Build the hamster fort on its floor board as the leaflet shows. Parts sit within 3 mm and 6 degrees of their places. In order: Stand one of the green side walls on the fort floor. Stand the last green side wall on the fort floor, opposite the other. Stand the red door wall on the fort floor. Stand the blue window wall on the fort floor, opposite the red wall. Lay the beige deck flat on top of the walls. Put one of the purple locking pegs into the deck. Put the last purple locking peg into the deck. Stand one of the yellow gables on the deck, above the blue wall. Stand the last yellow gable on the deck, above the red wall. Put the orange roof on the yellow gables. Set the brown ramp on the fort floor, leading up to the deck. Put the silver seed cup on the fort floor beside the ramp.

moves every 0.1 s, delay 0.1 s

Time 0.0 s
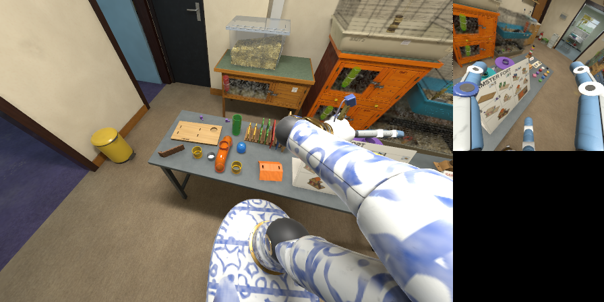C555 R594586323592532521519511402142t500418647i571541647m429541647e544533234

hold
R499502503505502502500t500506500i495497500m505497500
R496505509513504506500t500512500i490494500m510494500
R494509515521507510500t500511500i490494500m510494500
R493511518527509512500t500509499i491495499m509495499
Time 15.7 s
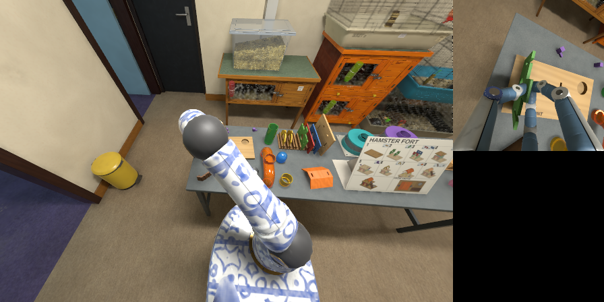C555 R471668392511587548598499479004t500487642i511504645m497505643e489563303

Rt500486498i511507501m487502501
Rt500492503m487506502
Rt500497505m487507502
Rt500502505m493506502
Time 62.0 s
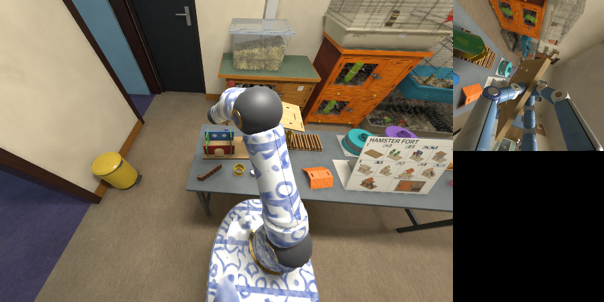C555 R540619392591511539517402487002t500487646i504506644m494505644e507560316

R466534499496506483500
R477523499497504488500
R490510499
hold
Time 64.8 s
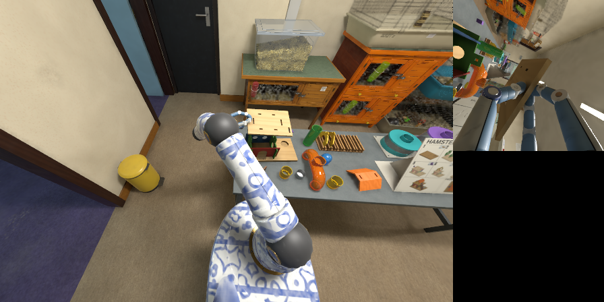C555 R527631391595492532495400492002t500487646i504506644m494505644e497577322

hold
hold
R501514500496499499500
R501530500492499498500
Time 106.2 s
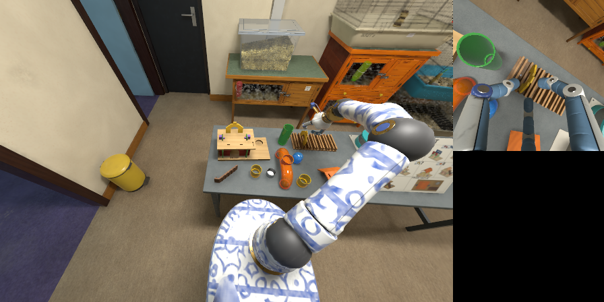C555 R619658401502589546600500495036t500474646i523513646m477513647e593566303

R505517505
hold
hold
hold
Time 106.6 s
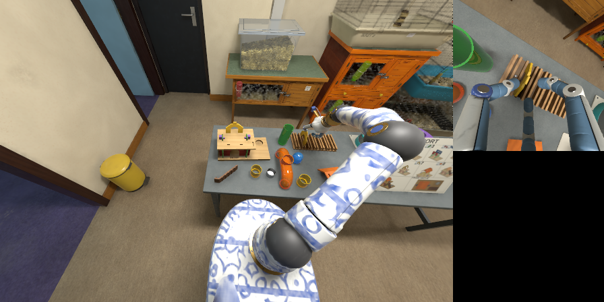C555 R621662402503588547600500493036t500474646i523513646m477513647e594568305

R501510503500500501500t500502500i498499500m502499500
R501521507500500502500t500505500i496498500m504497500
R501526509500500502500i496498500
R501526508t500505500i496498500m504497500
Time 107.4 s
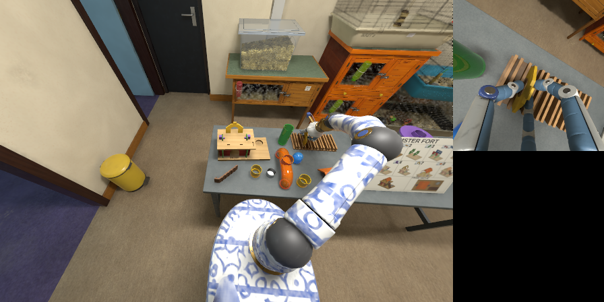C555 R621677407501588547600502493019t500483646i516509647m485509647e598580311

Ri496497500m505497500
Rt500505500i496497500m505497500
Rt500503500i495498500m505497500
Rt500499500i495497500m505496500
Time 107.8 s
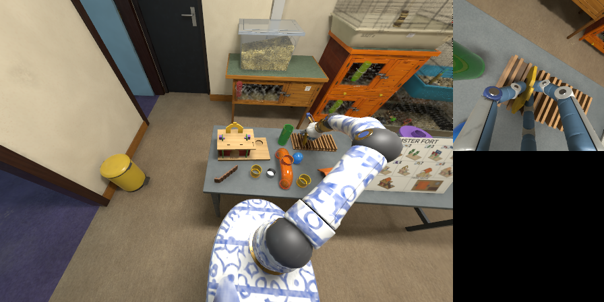C555 R621677407501588547600502493010t500487647i512507647m490507648e598580310

Rt500499499i500500499m506496499
Rt500503499i498498499m503497498
Rt500516493i485491490m516490488
Rt500527485i472483478m528483475
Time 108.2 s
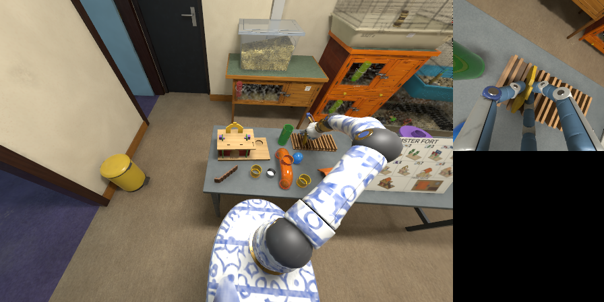C555 R621677407501588547600502493003t500487647i508505646m495505646e598580310

Rt500532477i466480466m533478464
Ri467480467m532478466
Rm532479466
Ri468480468
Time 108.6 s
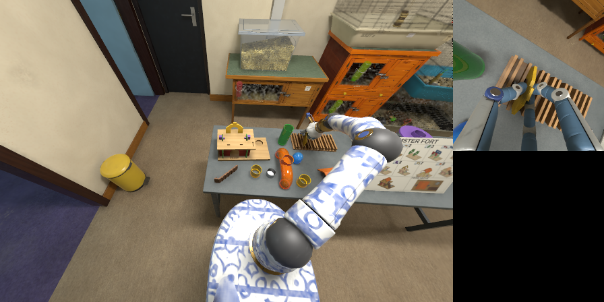C555 R621677407501588547600502493000t500490646i506505645m496505645e598580310

hold
R500497500
R500485500
R499472499
R495462498
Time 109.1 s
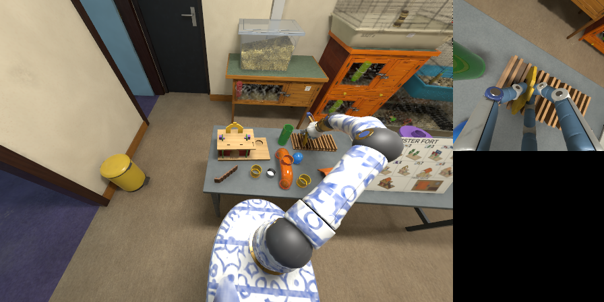C555 R621673407501588547600502493000t500490646i506505645m496505645e597577309

R489457498
R482452496
R477448495500499500500
R470450493498495500500
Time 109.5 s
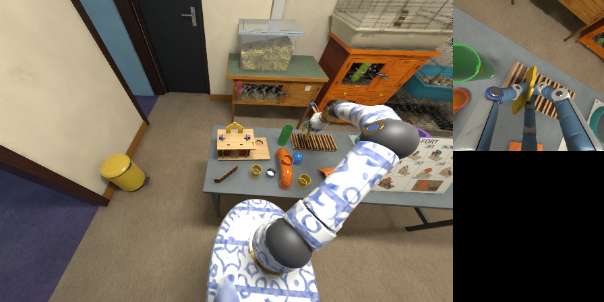C555 R615654406501588547600502493000t500490646i506505645m496505645e590563304

R463455492496491499500e483475486
R455467491495483498500e486481488
R449479489494476497500e489486492
R447490489493472498500
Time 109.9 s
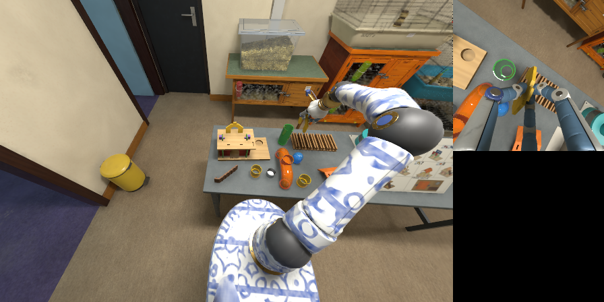C555 R599637402496590543599499511000t500490646i506505645m496505645e583554299

R446497488493470499500
R446500488494469500500
R446501489495468500500
R446501489496468501500e502506506
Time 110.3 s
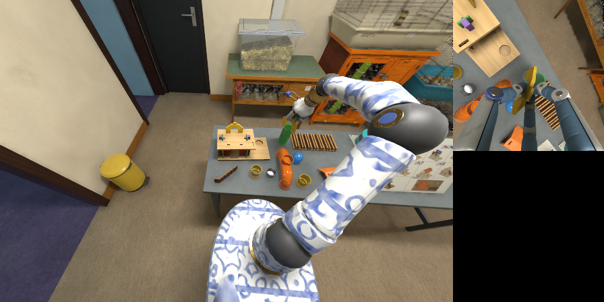C555 R576635396483594530586499552000t500490646i506505645m496505645e581552299

R445501489497468503500e504508507
R447500489499468504500e504509509
R446501489500468505500e503510511
R446501489501469506500e503512512
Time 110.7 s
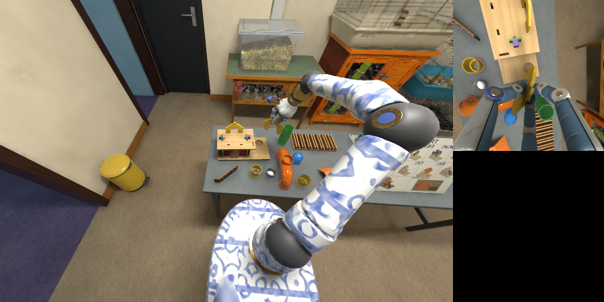C555 R552635391469594516553503585000t500490646i506505645m496505645e582555303

R446501489502470507500e503513514
R446502488503471507500e502514515
R446505488503474507500e500514516
R446511488502482506500e495511516
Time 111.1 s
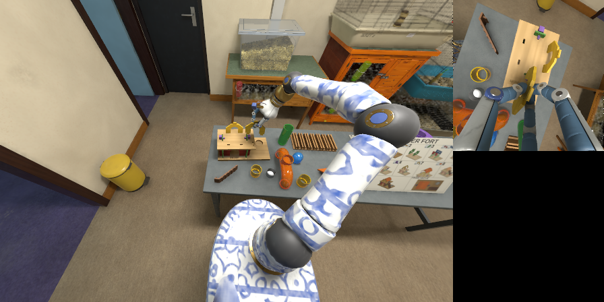C555 R529636385456590503512502599000t500490646i506505645m496505645e582561309

R450519489501491504500e491507515
R465525492t500530479e493507512
R482526496e497508510
R494516499e500506505
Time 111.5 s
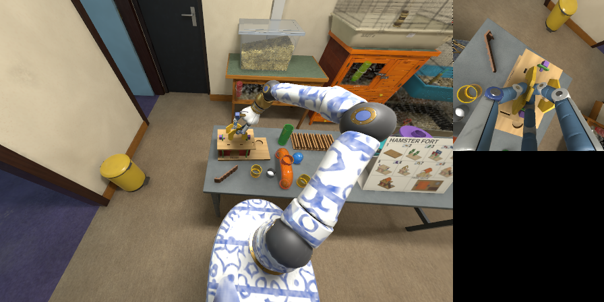C555 R511644381452588498499501600000t500490646i506505645m496505645e580564315

R499505500
hold
hold
R500504499
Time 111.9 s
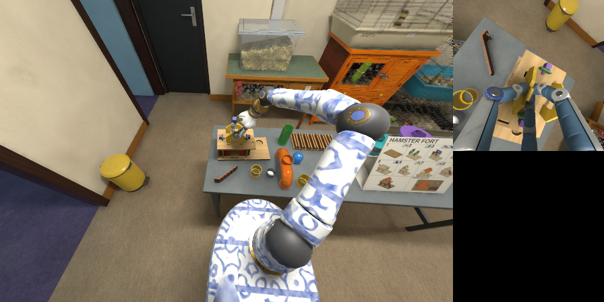C555 R510647381452588499499501600000t500490646i506505645m496505645e580565315

R501508499499501501500
R501510499
R501510500
R500510500
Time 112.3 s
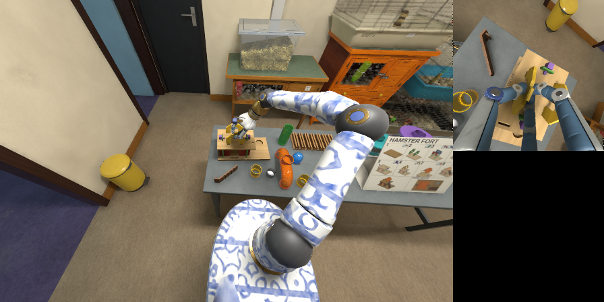C555 R510650380451587498500502600000t500490646i506505645m496505645e580566316

R500510500
R500507500
hold
hold
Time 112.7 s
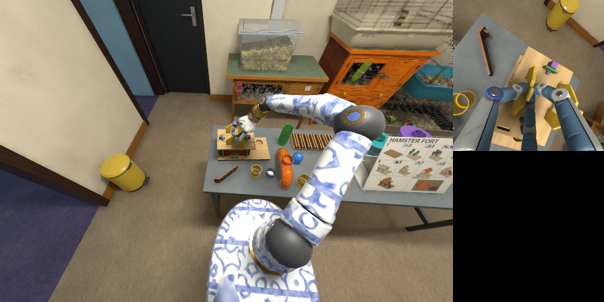C555 R510653381451587498500502600000t500490646i506505645m496505645e580567317

Rt500499496i498497496m502496495
Rt500489497i510504501m490502500
Rt500489497i510505501m490503500
Rt500489496i512507502m488505502
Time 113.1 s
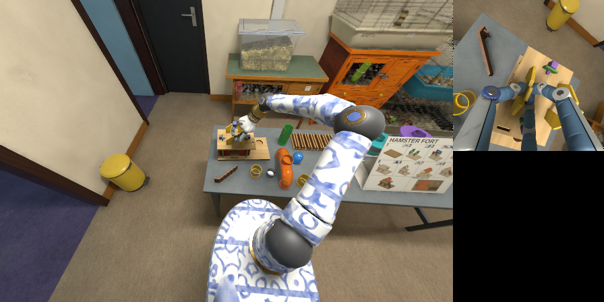C555 R510654380451587498500502600009t500483643i510506644m493505644e580568317

Rt500491501i511506502m487507502
Rt500496503m489506502
Rt500500505
Rm497502501
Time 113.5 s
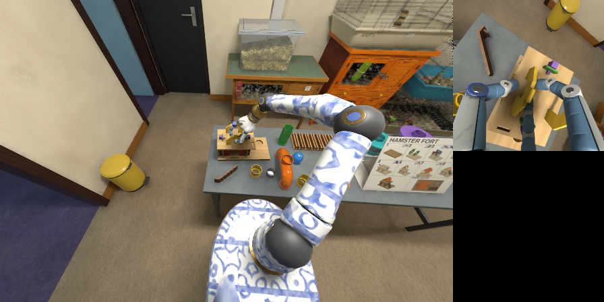C555 R510654380451587498500502600035t500473644i522513646m479512646e580567317

hold
hold
hold
hold
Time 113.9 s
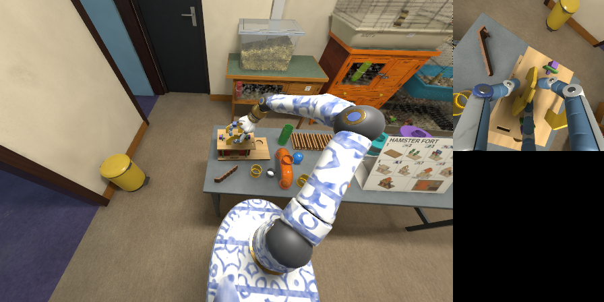C555 R510654380451587498500502600036t500475647i523513647m477514647e580567317

hold
R505484500
R513470499
R527472494499499498500
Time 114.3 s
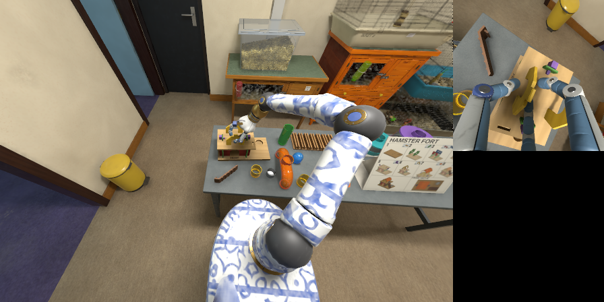C555 R512649380451587498500502600036t500475647i523513647m477514647e581565314

R541483489497498496500e513491481
R552492486496498494500e516494481
R558498483495498493500e515496481
R559500481495497493500
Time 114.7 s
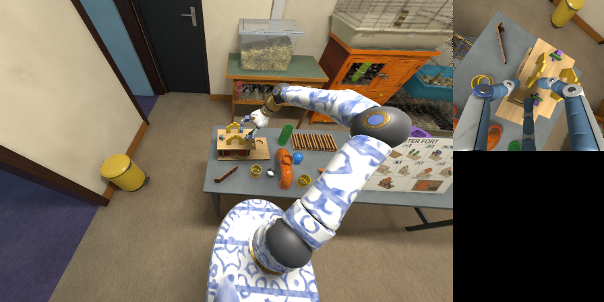C555 R530643376457590494499505600036t500475647i523513647m477514647e587562306

R560500481495497493500
R560500482495497493500
R560501482495497493500e511500487
R560501482494497492500e511502489
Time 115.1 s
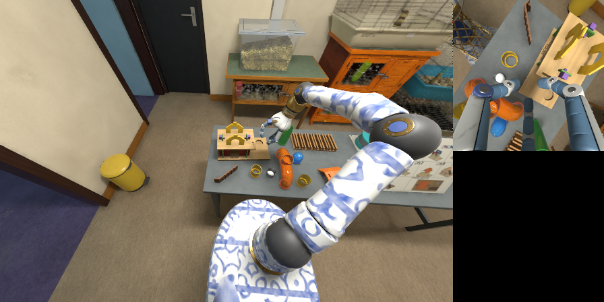C555 R555643368466593487495512599036t500475647i523513647m477514647e592560298

R561501481494497492500
R560502481494497493500
R560504482495496493500
R560507482495496492500e510508496
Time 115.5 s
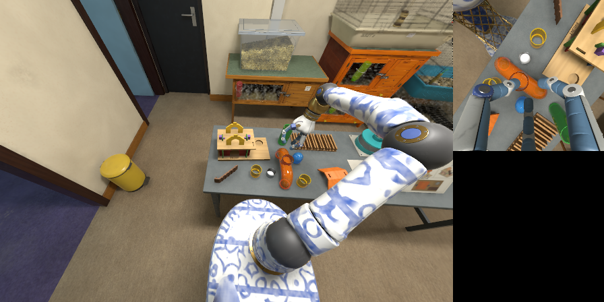C555 R581644360475595479493520598036t500475647i523513647m477514647e595561295

R560510482494497492500e511511497
R559512482494497492500e511512499
R559514482494497493500
R558517482494497493500
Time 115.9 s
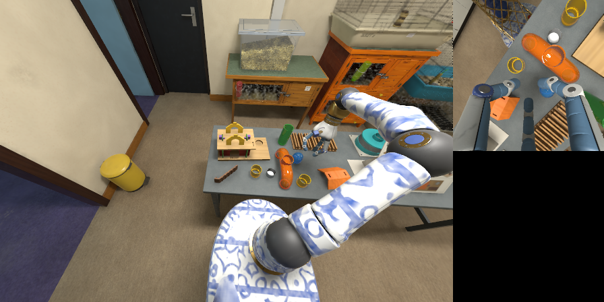C555 R606648353486595471490528596036t500475647i523513647m477514647e600566294

R558519482495497492500
R557520482495497492500
R557521482494497492500e512524505
R556523483494497493500
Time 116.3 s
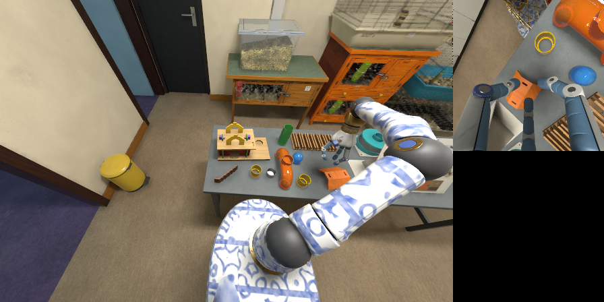C555 R631655345496593464490536593036t500475647i523513647m477514647e605575295

R551525483495497494500
R535528485497497495500
R519528489498498496500
R508518494
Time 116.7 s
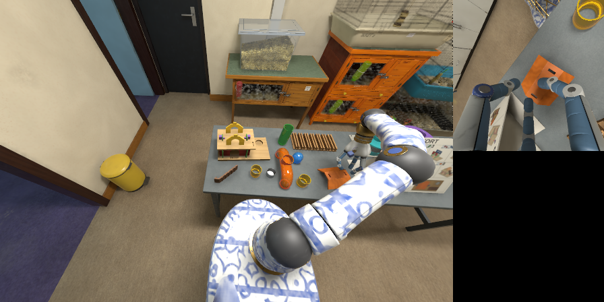C555 R649666339503591458489542590036t500475647i523513647m477514647e609584297

R502507498
hold
R500500500
Rt500488500i510506500m489506500
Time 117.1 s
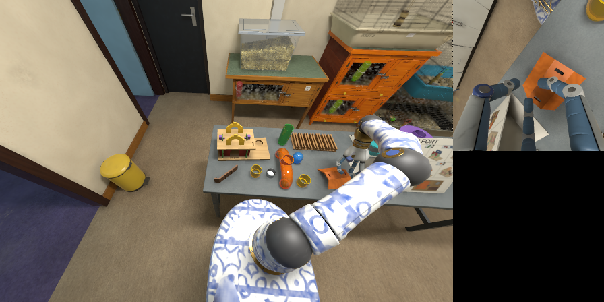C555 R650669338505591458489542590036t500475647i523513647m477514647e609584297

Rt500482500i517510502m482510502
Rt500484500i520512503m480511503
Ri520512501m480512501
Ri520512499m479512499
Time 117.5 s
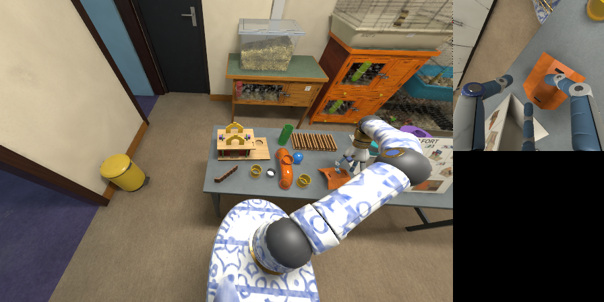C555 R650669338505591458489542590074t500458647i540523649m459524649e609584297

Ri521512497m479512497
Ri518510497m481511496
Ri514508497m485508496
Ri511506497m489506497
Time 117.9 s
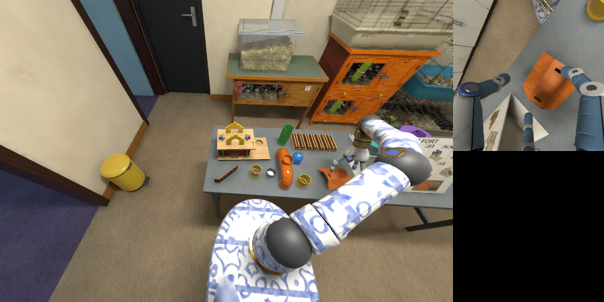C555 R650669338505591458489542590111t500457647i563537647m435537647e609584297

Ri509505498m491505498
Ri508504498m493504498
Ri507504498m493504497
Ri506504498
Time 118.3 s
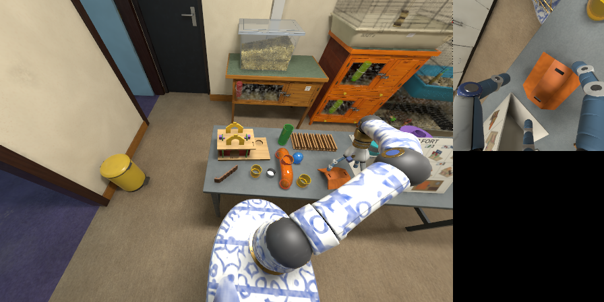C555 R650669338505591458489542590128t500457647i575543644m424544644e609584297

R500502500t500501500i504503498
R499515498t500502499
R499528497t500502499
R499531495t500502499e507515499
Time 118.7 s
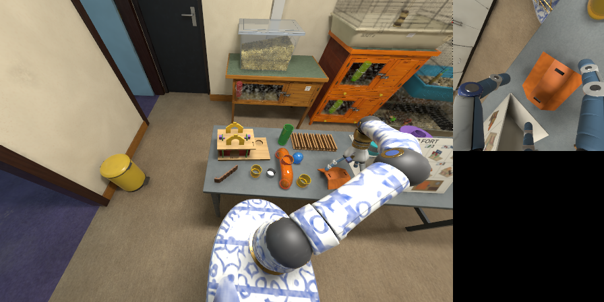C555 R650674337505591458489542590134t500458646i580546642m421546642e610587297

R500526494500499500500t500502499e506512497
R501514495e504507498
R500504498
R500500500
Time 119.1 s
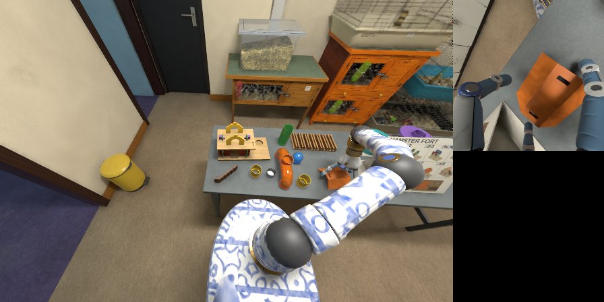C555 R650682335505590458489543590133t500460645i580546642m420546642e612590297

hold
Rt500496500i494496503m505497503
Rt500499500i492495504m510495504
Rt500501500i492495504
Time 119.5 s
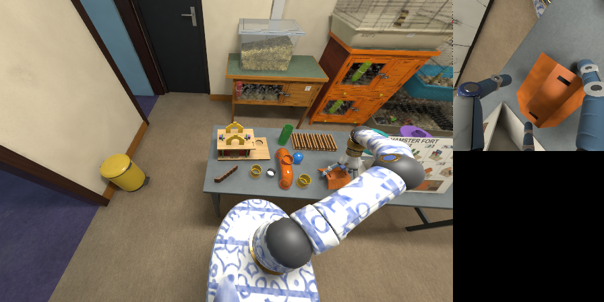C555 R650682335505591458489542590128t500459645i575544644m424543644e612590297

Rt500502500i493496502m508496502
Ri494496501m507496501
Ri495497501m507496501
Rt500499500i493497501m508495501
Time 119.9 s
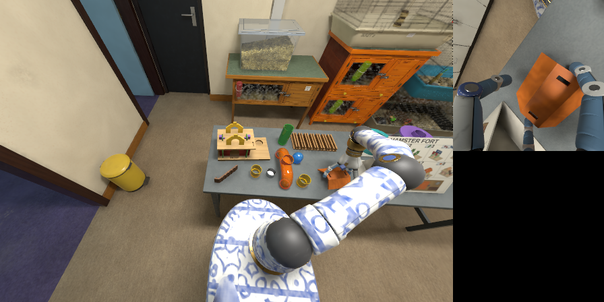C555 R650682335505591458489542590115t500461645i570539646m432538646e612590297

Rt500498501i491497502m511494502
Rm514494502
Rt500498501m517495503
Ri490498502m515497503
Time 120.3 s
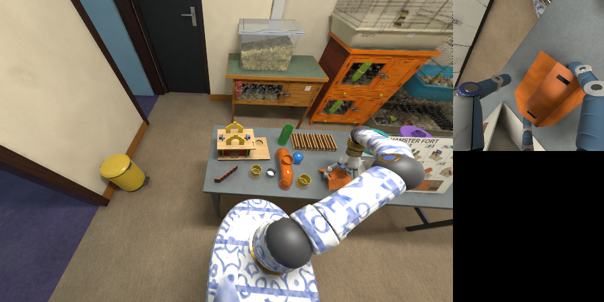C555 R650682335505591458489542590114t500458646i570538645m435534646e612590297

Ri489497502m514499502
hold
R499497500
R495486502500502500500
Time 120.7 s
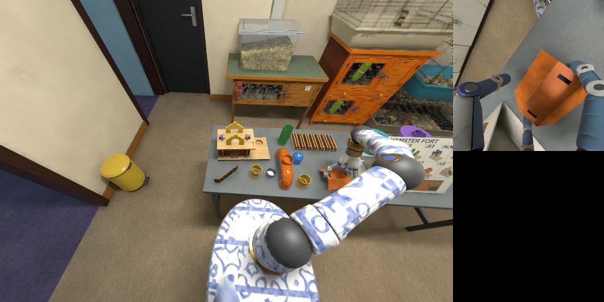C555 R650682335505591458489542590114t500458646i571538644m436535646e611590297

R489472504501504500500
R477464509503508499500
R465461513504512498500
R459459515504514498500e486468495
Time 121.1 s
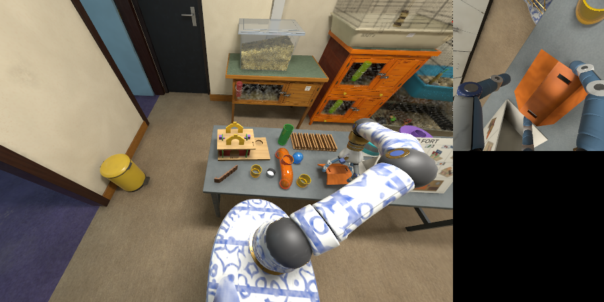C555 R640669339502592461499539592114t500458646i571538644m436535646e607579295

R457459516504515499500e486471495
R457459516503516500500
R457459516503515500500
R457459516503515500500
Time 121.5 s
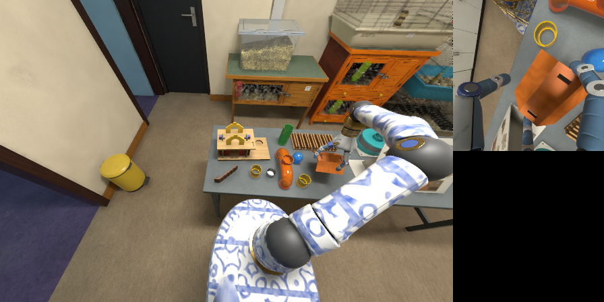C555 R622651346497594466520534592114t500458646i571538644m436535646e600566293

R457459516503516500500
R456460517503516500500e481479499
R455462517503516500500e482482499
R453466518503516501500
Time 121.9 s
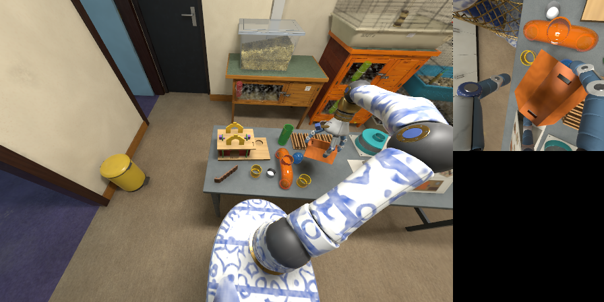C555 R604635352491595471541530586114t500458646i571538644m436535646e592556293

R450470519502516501500
R447475520502516501500
R446481520502517502500
R445487520501517502500
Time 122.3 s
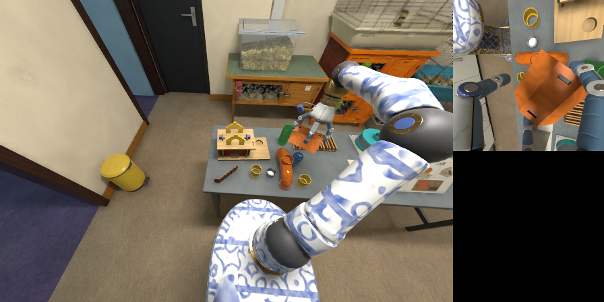C555 R582624361484596477560528575114t500458646i571538644m436535646e582550295

R444491521501516502500e485496510
R444495522501515502500e486498511
R444498522501515502500e485499513
R443500522501516502500e484500514
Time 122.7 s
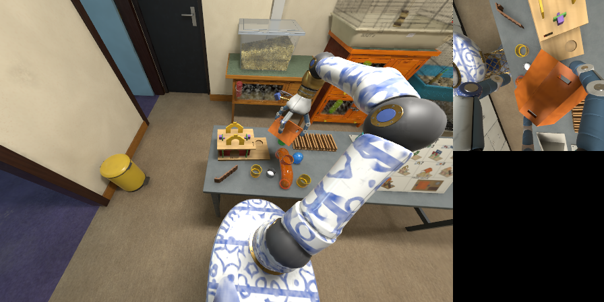C555 R558622370477596482575529559114t500458646i571538644m436535646e575549300

R444500522501516502500
R444500522501515503500
R443500522501515503500
R443500522500515503500
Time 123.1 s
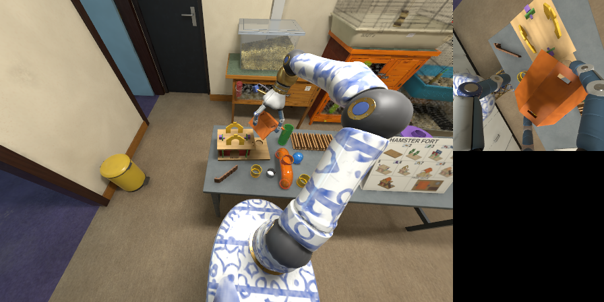C555 R533622379471595488586531541114t500458646i571538644m436535646e567550307

R444499522500515503500e482507518
R444500522500515504500
R446504521500516504500
R459522515499516504500
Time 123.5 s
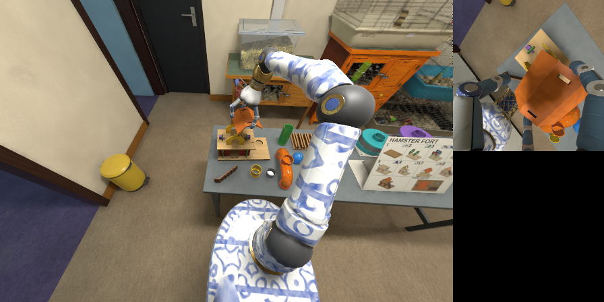C555 R509622387465594493591535520114t500458646i571538644m436535646e558553315

R476539510499515504500
R491542505500511503500
R497535502501506502500
R500520500
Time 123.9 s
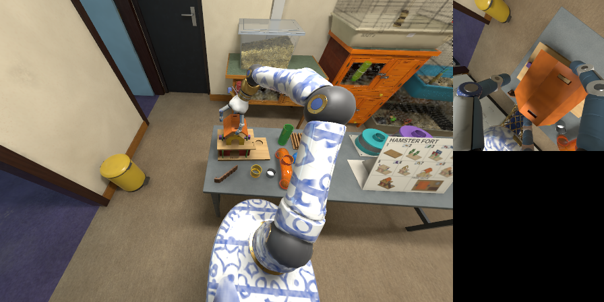C555 R502638390461592497592539505114t500458646i571538644m436535646e557557319

R501507500
hold
hold
R500504500499501499500e502504503
